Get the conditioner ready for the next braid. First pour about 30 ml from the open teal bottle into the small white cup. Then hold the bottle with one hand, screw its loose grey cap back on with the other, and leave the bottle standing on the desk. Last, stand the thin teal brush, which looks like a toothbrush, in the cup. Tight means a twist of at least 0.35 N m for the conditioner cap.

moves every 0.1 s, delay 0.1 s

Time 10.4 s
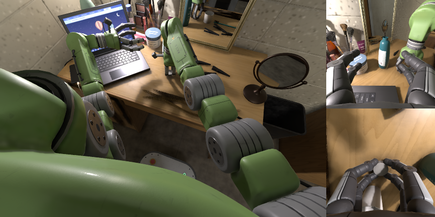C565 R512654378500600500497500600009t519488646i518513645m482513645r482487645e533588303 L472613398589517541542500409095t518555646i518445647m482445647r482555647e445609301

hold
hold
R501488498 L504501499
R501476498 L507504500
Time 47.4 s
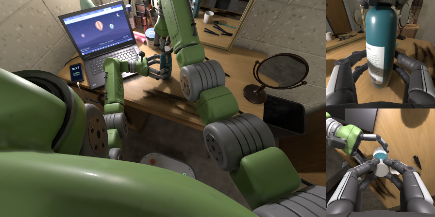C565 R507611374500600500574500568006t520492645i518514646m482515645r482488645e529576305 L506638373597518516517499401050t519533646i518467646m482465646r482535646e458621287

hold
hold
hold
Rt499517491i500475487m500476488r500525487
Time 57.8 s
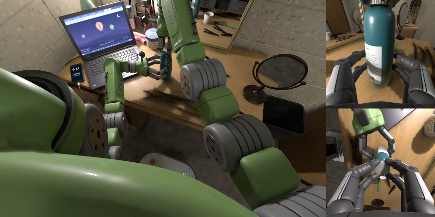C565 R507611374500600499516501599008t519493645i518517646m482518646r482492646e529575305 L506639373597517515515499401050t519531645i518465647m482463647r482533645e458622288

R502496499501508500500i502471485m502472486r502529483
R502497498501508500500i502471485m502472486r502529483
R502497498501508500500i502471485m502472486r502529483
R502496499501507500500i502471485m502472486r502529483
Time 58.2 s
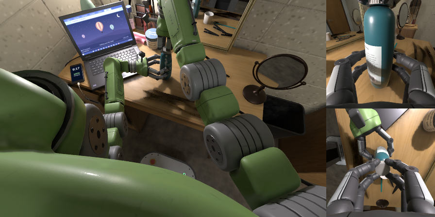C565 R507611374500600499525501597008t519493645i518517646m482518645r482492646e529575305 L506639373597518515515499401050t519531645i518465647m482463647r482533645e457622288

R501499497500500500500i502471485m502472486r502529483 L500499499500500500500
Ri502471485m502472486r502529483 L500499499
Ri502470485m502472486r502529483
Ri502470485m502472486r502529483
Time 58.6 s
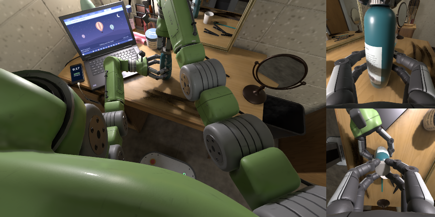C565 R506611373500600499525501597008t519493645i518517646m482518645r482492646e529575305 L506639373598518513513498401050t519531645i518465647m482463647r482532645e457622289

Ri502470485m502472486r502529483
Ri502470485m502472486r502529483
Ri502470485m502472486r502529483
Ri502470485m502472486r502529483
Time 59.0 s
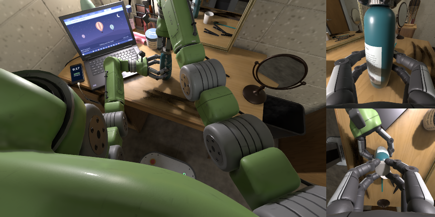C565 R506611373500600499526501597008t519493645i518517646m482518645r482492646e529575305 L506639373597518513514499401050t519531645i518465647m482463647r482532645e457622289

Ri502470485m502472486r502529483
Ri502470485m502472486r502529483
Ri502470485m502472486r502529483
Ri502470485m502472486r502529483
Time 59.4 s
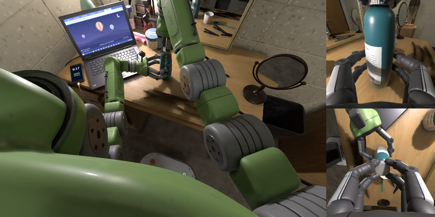C565 R507611373500600499526501597008t519493645i518517646m482518645r482492646e529575305 L506639373597518513514499401050t519531645i518465647m482463647r482532645e457622289

Ri502470485m502472486r502529483
Ri502470484m502472486r502529483
Ri502470484m502472486r502529483
Ri502470484m502472486r502529483
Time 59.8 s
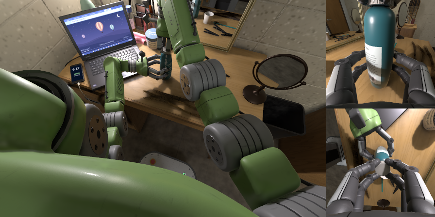C565 R507611373500600499526501597008t519493645i518517646m482518645r482492646e529575305 L506639373597518513514499401050t519531645i518465647m482463647r482532645e457622289

R501498498500505500500i502470485m502472486r502529483
R501498498500509500500i502470484m503472486r502529483
R501499498501511500500i503470484m503472486r502529483 Lt500478494i500538487m500538487
R502499498501511500500i503471484m503472486r502528483
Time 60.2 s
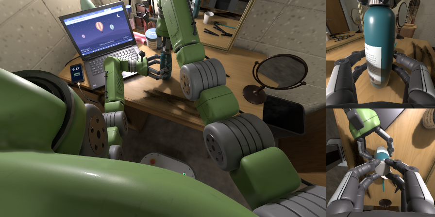C565 R506611373500600499530501595008t519493646i518517646m482518645r482492646e529575305 L506639373598518513513499401050t519531645i518465647m482463647r482532645e457622289

R501499497500499500500i503471485m503472486r503528484 L500498499500500500500
Rt499519489r500530482
hold
L500499498
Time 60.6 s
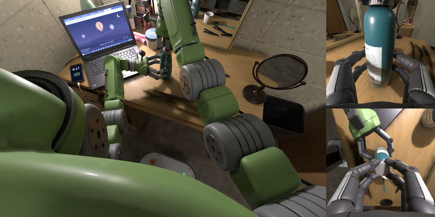C565 R506611373500600499531501595007t519493645i518516645m482518645r482492646e529575305 L506639373598519510511498401050t519531646i518465647m482463647r482533645e457621290

hold
hold
hold
hold
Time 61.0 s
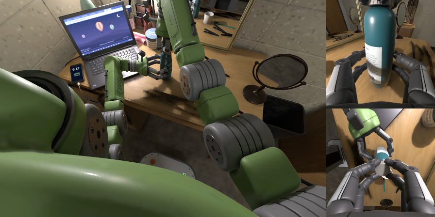C565 R506611373500600499531501595007t520494645i518516645m482518645r482492646e529575305 L506639373598518511512498401050t519531646i518465647m482463647r482533645e457622290

hold
hold
hold
hold
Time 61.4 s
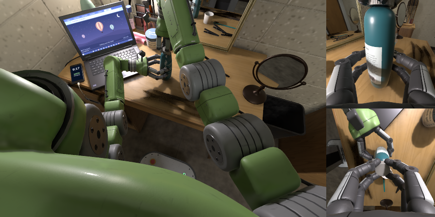C565 R506611373500600499531501595007t520494645i518516645m482518645r482492646e529575305 L506639373598518511512498401050t519531646i518465647m482463647r482533645e457622290

hold
hold
hold
hold
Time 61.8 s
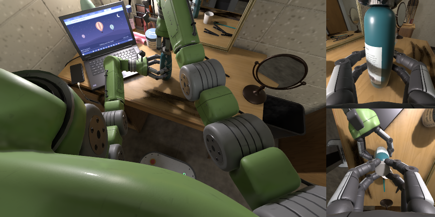C565 R506611373500600499531501595007t520494645i518516645m482518645r482492646e529575305 L506639373598518511512498401050t519531646i518465647m482463647r482533645e457622290

hold
hold
hold
hold
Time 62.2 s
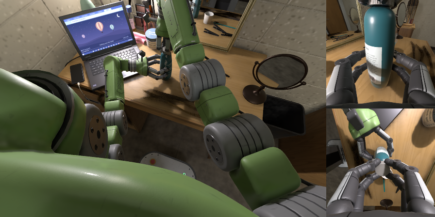C565 R506611373500600499531501595007t520494645i518516645m482518645r482492646e529575305 L506639373598518511512498401050t519531646i518465647m482463647r482533645e457622290

hold
hold
hold
hold
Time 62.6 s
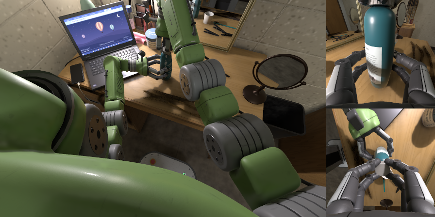C565 R506611373500600499531501595007t520494645i518516645m482518645r482492646e529575305 L506639373598518511512498401050t519531646i518465647m482463647r482533645e457622290

hold
hold
hold
hold
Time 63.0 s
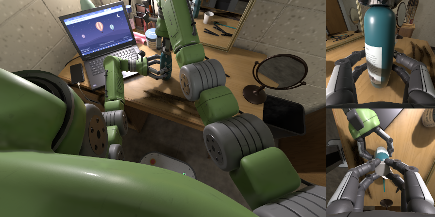C565 R506611373500600499531501595007t520494645i518516645m482518645r482492646e529575305 L506639373598518511512498401050t519531646i518465647m482463647r482533645e457622290

hold
hold
hold
hold
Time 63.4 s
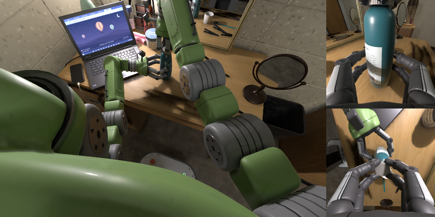C565 R506611373500600499531501595007t520494645i518516645m482518645r482492646e529575305 L506639373598518511512498401050t519531646i518465647m482463647r482533645e457622290

hold
hold
hold
hold
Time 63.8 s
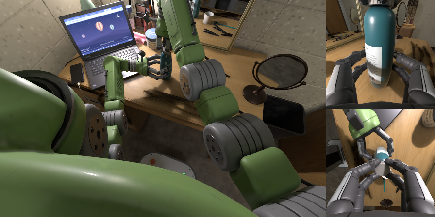C565 R506611373500600499531501595007t520494645i518516645m482518645r482492646e529575305 L506639373598518511512498401050t519531646i518465647m482463647r482533645e457622290

Rt499515491i500476488m500477489r500525485
Rt499506498i500482493m500482494r500518491
Rt499482507i500509505m500507504r500489505
Rt499453508i500538507m500533506r500459507
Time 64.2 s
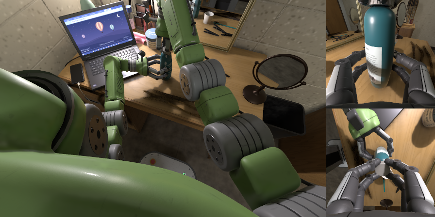C565 R506611373500600499531501595007t520493645i518516645m482518646r482492646e529575305 L506639373598518511512498401050t519531646i518465647m482463647r482533645e457622290

R501499498t499442503i500553502m500550502r500448504
Rt499455497m500542499r500448498 Lr500466489
Rt500475494i500529494m500529495r500465493
Rt500486495i500513496m500514496
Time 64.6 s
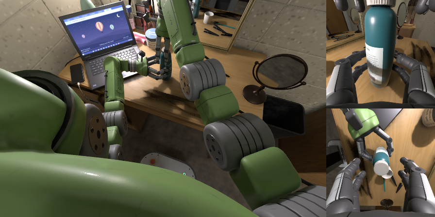C565 R506611374500600499532501595107t519438651i518561651m482560651r482445652e529575305 L506639373598518512512499401050t519532646i518466647m482464647r482533645e457622289

hold
hold
R501492497t500513499i500495499m500496499r500504499 L500501499t500488497i500519496m500520496r500482496
R501485497t500514500i500489500m500489500r500511500 L500502499t500499500i500501500m500501500r500499500
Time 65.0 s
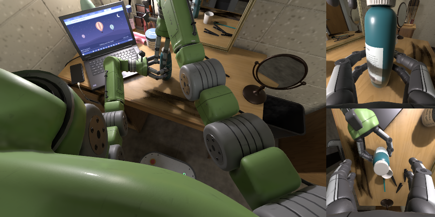C565 R506611374500600499532501595126t519425647i518574647m482573647r482427647e529575305 L506639373598518512513499401050t519532646i518466647m482464647r482533645e457622289

R503479497t500512500i500489500m500489500r500512500 L499501498t500501500i500499500m500499500r500501500
R506479496t500508500i500489500m500489500r500511500 L499500498t500501500i500499500m500499500r500501500
R515488494t500506500i500490500m500490500r500511500 L498499498t500501500i500499500m500499500r500501500
R524501492t500505500i500490500m500490500r500511500 L496499498t500502500i500499500m500499500r500501500
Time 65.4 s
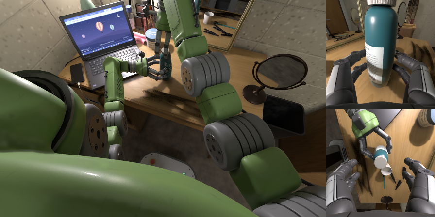C565 R507604373500600499532501595106t519440647i518561647m482561647r482439647e529569305 L506639373598518512513499401055t519534646i518463647m482461647r482536646e457622289

R529512491t500504500i500490500m500489500r500511500 L491496497500500501500t500509500i500492500m500493500r500508501
R530516490500499500500t500506500i500490500m500489500r500511499e518511488 L484493496t500516499i500486499m500486499r500516500e498499501
R530518490t500507499i500489496m500489496r500511494 L476491495500500502500t500519499i500483499m500482499r500518500
R530517490t500508499i500489492m500489491r500512489e517510488 L470492494500500503500t500513500m500488499r500513500e495499502
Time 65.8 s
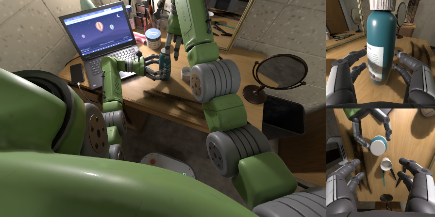C565 R518607370500600499532501595087t519446647i518549647m482549647r482452647e536571300 L502638372597519512513499401070t519543647i518457647m482455647r482543646e456622289

R529517491t500508499i500488487m500488486r500513486 L472493494500500504500i500493500m500496500r500506500
R529517491500499500500t500508495i500489487m500489487r500511489 L479496495499500504500
R530517491t500509492i500489491m500489492r500511494 L489498497499500503500
R531516491t500509489i500490496m500490497r500510498
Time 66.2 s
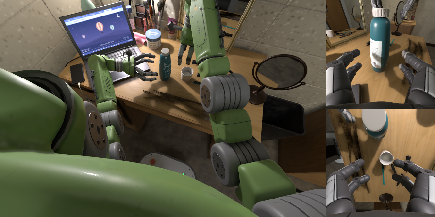C565 R531616367500600500531500595061t518457645i518534635m482533634r482468633e543578295 L490636371596524513513499401096t519556646i518444646m482444647r482555646e453621289

R531515491t500512489i500491499m500491499r500506499
R531515491t500510492i500494499r500505499
R530514490500499500500t500508496i500496500m500496500e514504489 Le499493503
R531513490t500505499m500498500
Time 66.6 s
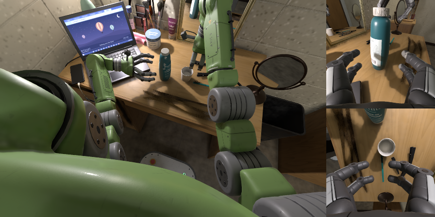C565 R544623364500600500530500595037t518470632i518523631m482523631r482477631e549585291 L489636370596525512513498401096t519556646i518444647m482445647r482555646e453621289

R532513490t500505500i500498500
R532512491m500499499
R532511491500499499500t500505499i500496498m500496498r500504499
R532511490t500502500i500500499m500499500r500501501 L500499499
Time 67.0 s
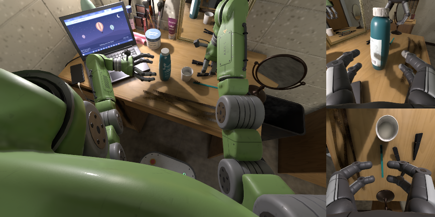C565 R557628360499600500530500596028t518477631i518521631m482521631r482479630e556588286 L489636370596525512513499401096t519556646i518444647m482445647r482555646e453620289

R532512490500499500500t500502499i500497499m500497499r500503499
R531513491t500501500i500502501m500502501r500499501
R528516492i500501501r500499500
R523518493
